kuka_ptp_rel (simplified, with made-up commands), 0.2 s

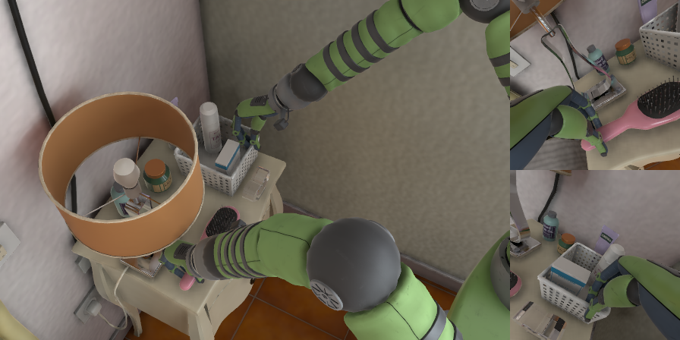R joints 8 40 3 103 -104 8 88, 705 -244 90, 0 10 -99, 100 5 0, 4, tips 15 29 147, 23 48 144, 7 48 143. L joints -31 54 -25 104 59 -10 -46, 679 86 44, -2 0 -100, -100 0 2, 24, tips 15 -23 147, 22 -61 144, 6 -61 144. Torso joints 362. Camera 344 423 1161, 25 -47 -84, -89 -46 -1

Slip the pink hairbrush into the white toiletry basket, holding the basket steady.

R: PTP_REL {A1 0.03, A2 0.02, A3 0.03, A4 -0.01, A5 -0.05, A6 0.02, A7 0.03}
R: GRIP(0.0)
L: PTP_REL {A1 -1.44, A2 -1.69, A3 -0.82, A4 1.99, A5 0.31, A6 0.03, A7 -0.03}
L: GRIP(8.7)
